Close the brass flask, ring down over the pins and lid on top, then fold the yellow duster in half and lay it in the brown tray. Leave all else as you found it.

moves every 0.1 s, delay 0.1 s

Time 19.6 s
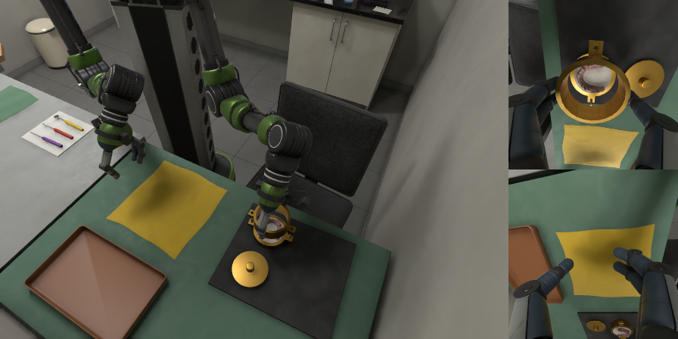C551 R405657382495599491551510586058t500462645i512537647m488537647e365639461 L506666345501600500455500411088t500553645i512448647m488449647e473636433

hold
hold
L499504502500500500500t500478499i500518499m500517499
L499511502
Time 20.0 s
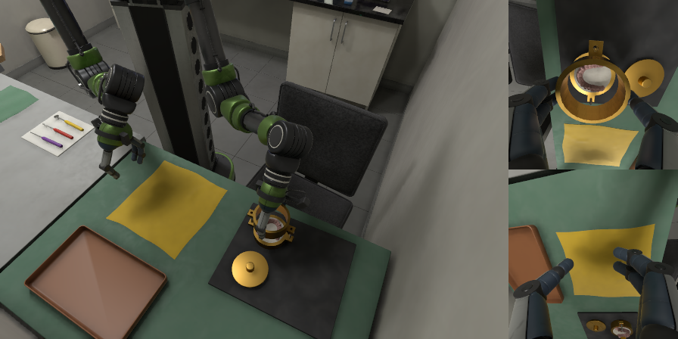C551 R405657382495599491551510586058t500462645i512537647m488537647e365640461 L506666345500600500454500411088t500553645i512448647m488449647e473636433

L499514502
L499513502
L499512501t500479500i500517500m500516500
L499512501
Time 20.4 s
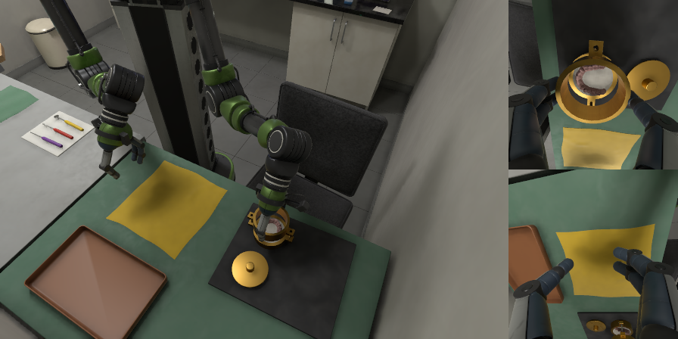C551 R405657382495599491551510586058t500462645i512537647m488537647e365640461 L506670345500600500454500411088t500553645i512448646m488449647e473637433

L499513501
L499513501
L499509501
hold
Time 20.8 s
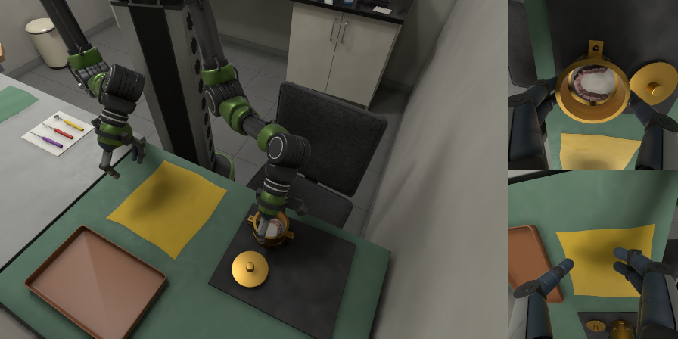C551 R405657382495599491551510586058t500462645i512537647m488537647e365640461 L506675345500600500454500411088t500553646i512448647m488449647e472637434

L499500501
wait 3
L499499501t500484500i500513500m500513500
Lt500495500i500505500m500504500
Lt500501500i500499500m500499500
Lt500502500i500498500m500498500
Lt500503500i500497500m500497500
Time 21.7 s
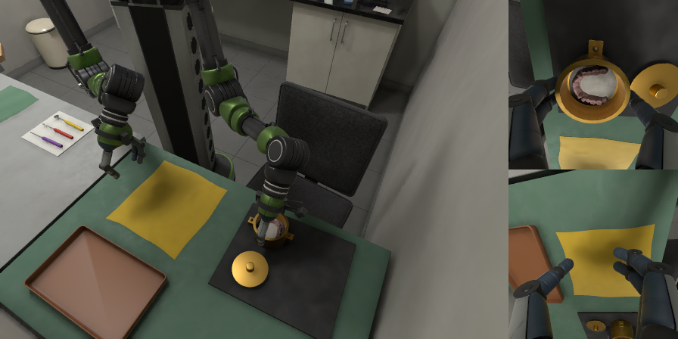C551 R405657382495599491551510586058t500462645i512537647m488537647e365639461 L506676345500600500454500411092t500555645i512446646m488446646e472637435

Lt500504500i500496500m500496500
Lt500508500i500493500m500492500
L499499502
Lt500504500
hold
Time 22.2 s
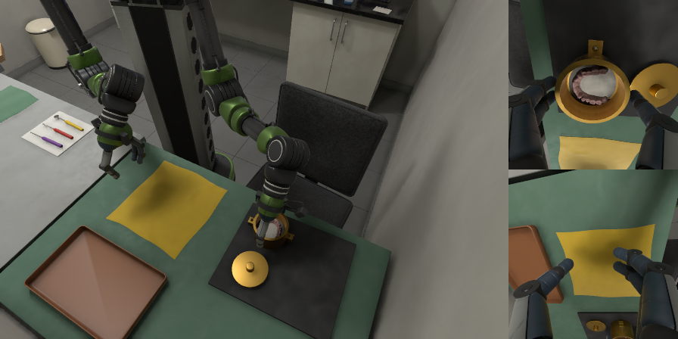C551 R405657382495599491551510586058t500462645i512537647m488537647e365639461 L505676345500600500454500411106t500562645i512439647m488439647e472637435

L499496501
L498482499
L496468495t500496500i500505500m500504500
L490468483t500490500m500505500
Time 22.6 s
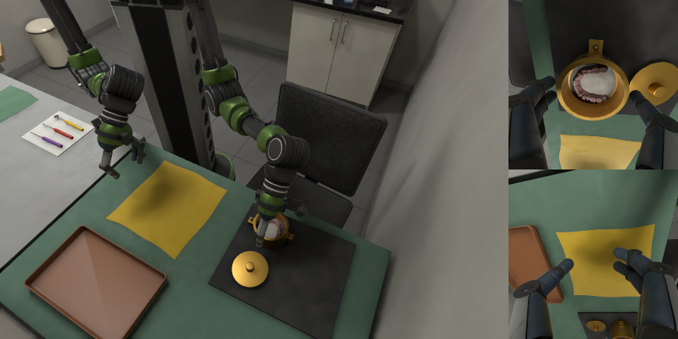C551 R405657382495599491551510586058t500462645i512537647m488537647e365640461 L505674345500600500454500411108t500563645i512439646m488438647e472637435

L483478470t500492500i500509500m500509500
L476491458t500488500i500512500m500512500
L473500450t500488500i500512500m500512500
L471504447t500488500i500512500m500512500
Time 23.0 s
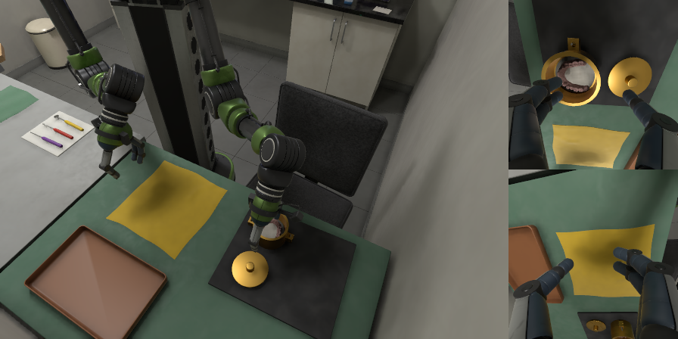C551 R405657382495599491551510586058t500462645i512537647m488537647e365639461 L500668335500600500454500411084t500550646i512450646m488450647e473634428

L471505449t500488500i500512500m500512500
L478503463t500488500i500512500m500512500
Lt500497500i500502500m500502500
Lt500492498i500506499m500506499
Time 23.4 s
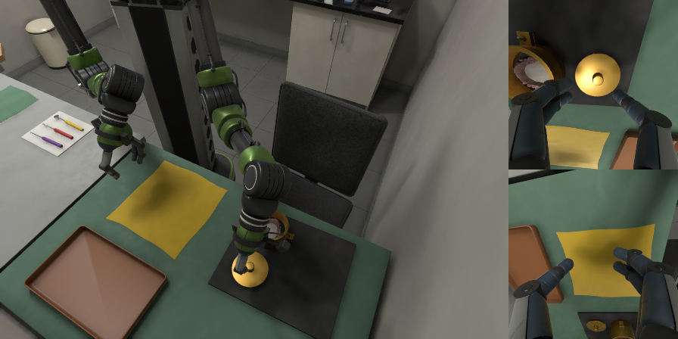C551 R405657382495599491551510586058t500462645i512537647m488537647e365640461 L492670320500600501454501411055t500536646i512464646m488463647e472628417

Lt500496500i500503500m500503500
Li500505500m500505500
Lt500497500
Lt500486496i500510498m500511498
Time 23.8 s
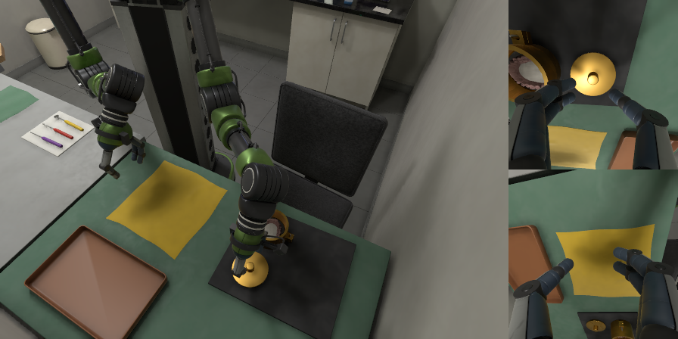C551 R405657382495599491551510586058t500462645i512537647m488537647e365640461 L491670319500600500454500411047t500532645i512468646m488467646e472628416

Lt500497500i500502500m500502500
L499504501t500502501
L499514500t500505502i500500501m500500501
L499523500500501500500t500500501i500500501m500501500
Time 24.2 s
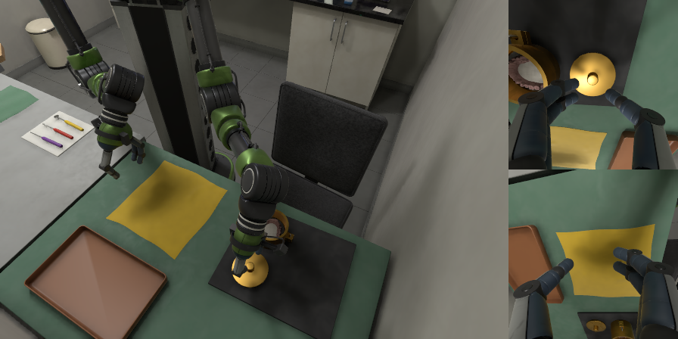C551 R405657382495599491551510586058t500462645i512537647m488537647e365640461 L491670319500600500454500411040t500527645i512471646m488471646e471628416

L499526500t500493498i500505499m500505499
L499524500t500498500i500502500m500501500
L499522501t500493498i500506499m500506499
L499517502t500503501i500500501m500500501
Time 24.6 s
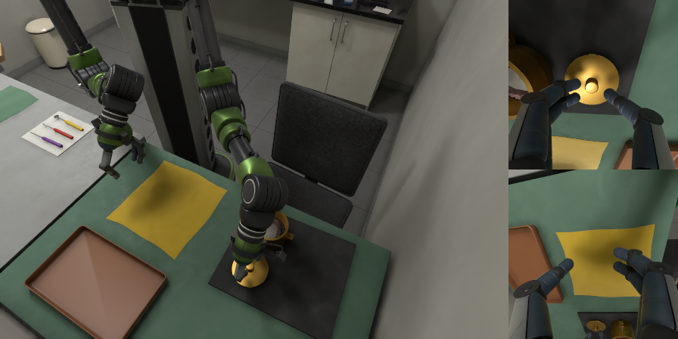C551 R405657382495599491551510586058t500462645i512537647m488537647e365640461 L491678319500600500454500411033t500524645i512474646m488474646e471628416

L499510502
hold
Li500499500
Lt500492500i500509500m500508500
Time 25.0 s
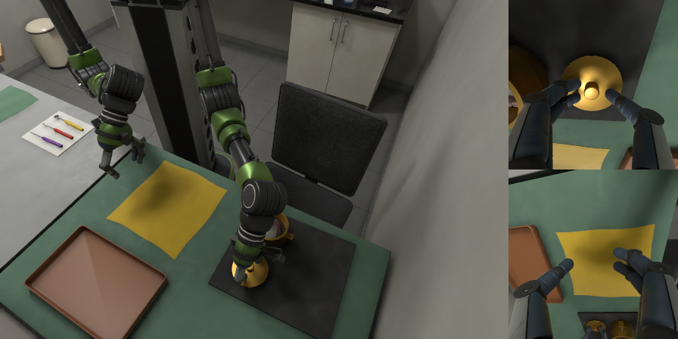C551 R405657382495599491551510586058t500462645i512537647m488537647e365640461 L491682319500600500454500411035t500526645i512475647m488474647e471628416

Lt500488500i500512500m500512500
Lt500488500i500512500m500512500
Lt500497499i500504499m500503499
Lt500490495i500509496m500508496
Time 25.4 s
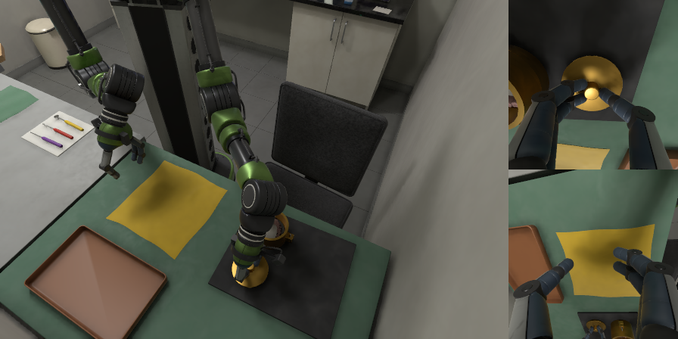C551 R405657382495599491551510586058t500462645i512537647m488537647e365640461 L491682319500600500454500411015t500516646i512483647m488485647e471628416

Lt500480489i500517492m500514493
Lt500476487i500521490m500518492
Lt500482491i500517493m500511496
Lt500484493i500516494m500509497
hold
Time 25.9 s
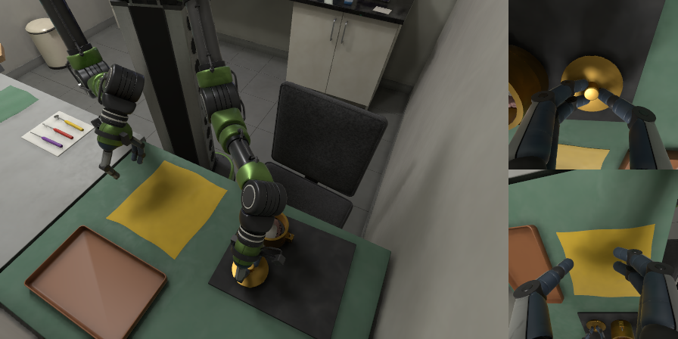C551 R405657382495599491551510586058t500462645i512537647m488537647e365640461 L491682319500600500454500411011t500514644i512485646m488489645e471628416

hold
L499491501
L499482501
L499468501
L500457502
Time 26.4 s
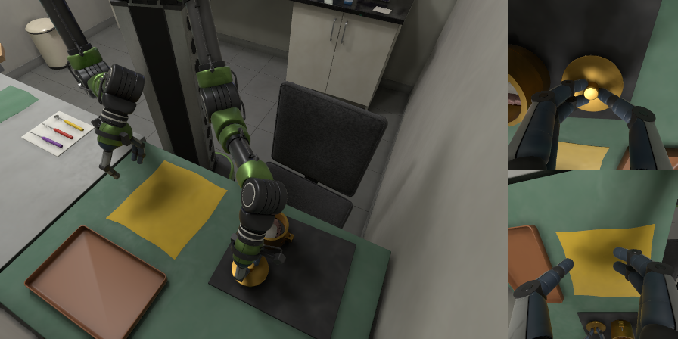C551 R405657382495599491551510586058t500462645i512537647m488537647e365640461 L491680319500600500454500411010t500514643i512484647m488489645e471628416

L501451505t500482492i500520492m500512495
L504454511t500479490i500522490m500514494
L510466523t500477488i500524489m500516493
L517479535
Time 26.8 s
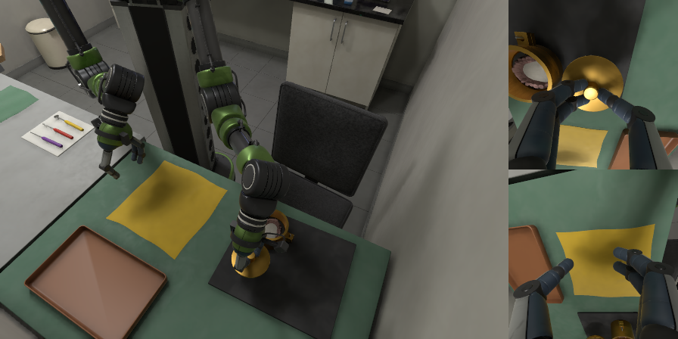C551 R405657382495599491551510586058t500462645i512537647m488537647e365640461 L492666320500600500454500411010t500513643i512484647m488489645e472628416

L523490545t500477488i500525488m500516492
L526495550
L527498553
L525499551
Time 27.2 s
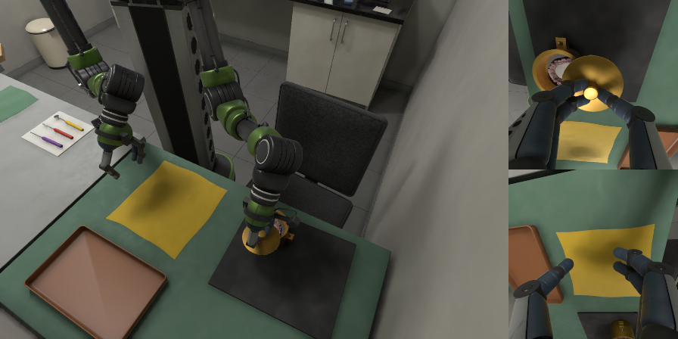C551 R405657382495599491551510586058t500462645i512537647m488537647e365640461 L499663334500600500454500411009t500513643i512484647m488489645e473632424

L518499538
hold
hold
hold
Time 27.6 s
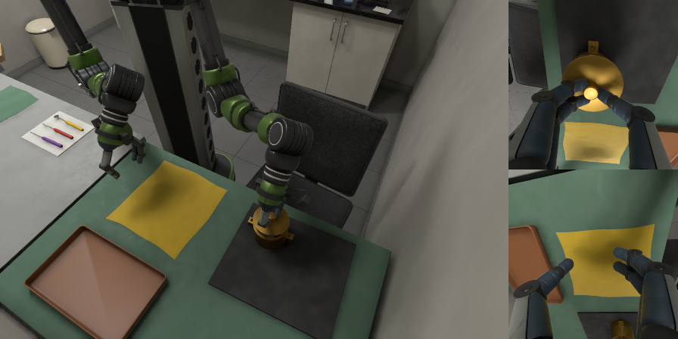C551 R405657382495599491551510586058t500462645i512537647m488537647e365640461 L505663345500600500454500411009t500513643i512484647m488489645e473636432

hold
hold
L500502501502500497500
L500507501504500495500
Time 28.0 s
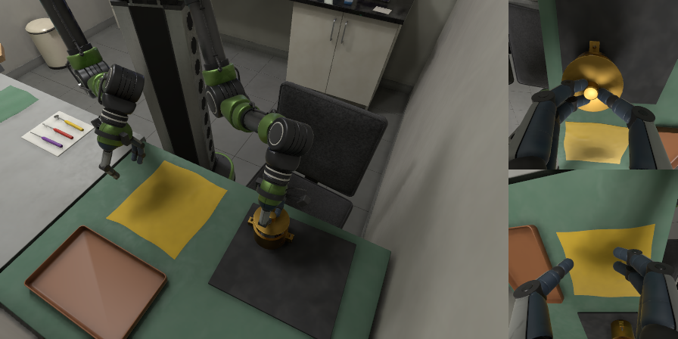C551 R405657382495599491551510586058t500462645i512537647m488537647e365640461 L505664345500600500454500411009t500513643i512484647m488489645e473636432

L500510500504500495500
L500510500
L500510501
L499509502501500499500
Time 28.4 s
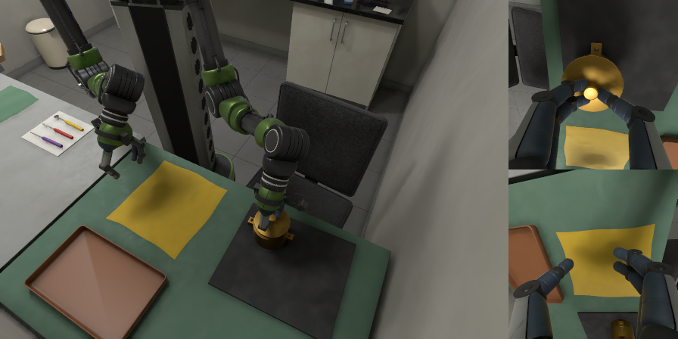C551 R405657382495599491551510586058t500462645i512537647m488537647e365640461 L506667345504600504454506411009t500513643i512484647m488489645e473636431

L499506502
L499504502
hold
hold
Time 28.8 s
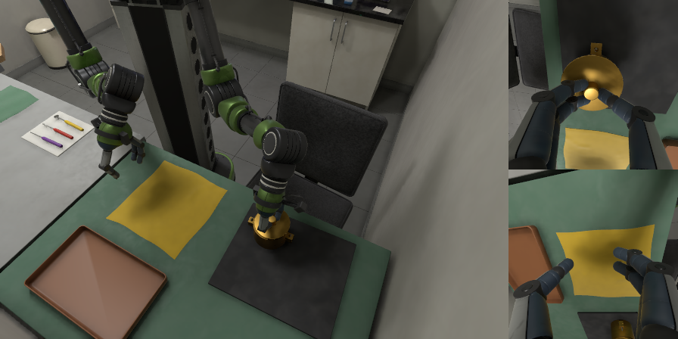C551 R405657382495599491551510586058t500462645i512537647m488537647e365639461 L506668345506600505454507412009t500513643i512485646m488490644e472636431

L500499502
L499495502
L498493501
L496491501
L496491501
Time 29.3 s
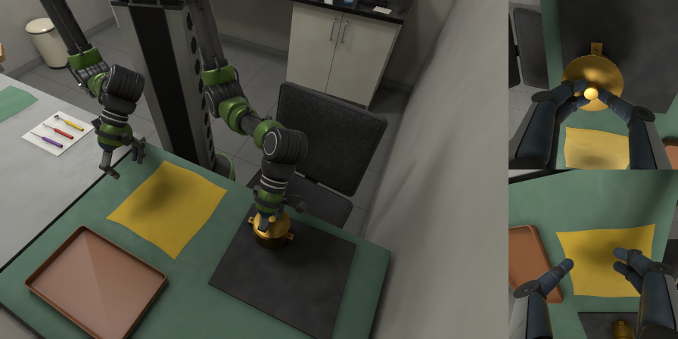C551 R405657382495599491551510586058t500462645i512537647m488537647e365640461 L506668345505600505454507412009t500513643i512484646m488490644e472636431

hold
hold
hold
hold
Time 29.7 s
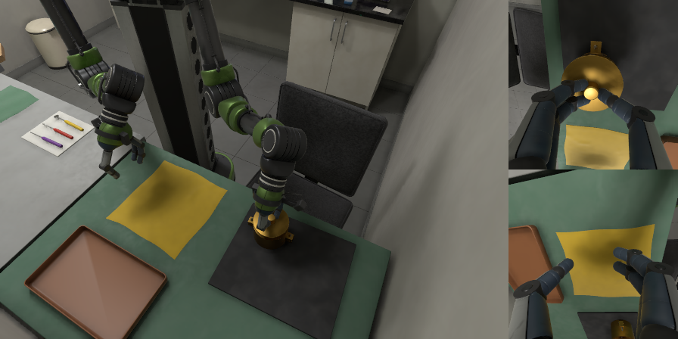C551 R405657382495599491551510586058t500462645i512537647m488537647e365640461 L505667345505600505454507412009t500513643i512484646m488490644e472636431

L499498501499500501500
L499499500498500502500
L499501500
L499504501t500477489i500526488m500515494
L500506501
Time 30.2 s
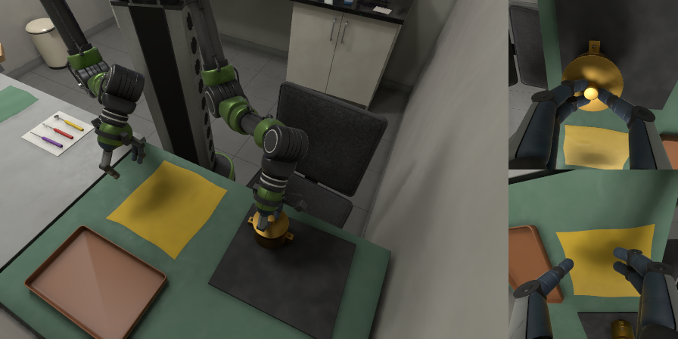C551 R405657382495599491551510586058t500462645i512537647m488537647e365640461 L505667344503600504454505412009t500513643i512484646m488490644e473636431

L500506501
L499504501
Lt500479489i500527486m500516492
L499500501500500500500
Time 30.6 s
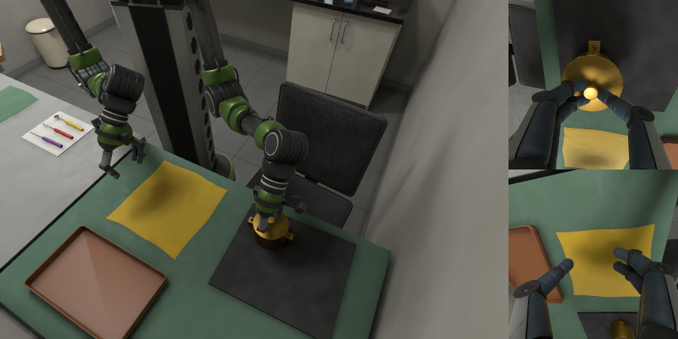C551 R405657382495599491551510586058t500462645i512537647m488537647e365640461 L505669344503600503454504411009t500513644i512484647m488489645e472636432

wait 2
L499501501t500489496i500514495m500508497
Lt500499500i500500501m500500501
Lt500501500i500499500m500498500
Lt500502500i500498500m500497500
Lt500503499i500497499m500496499
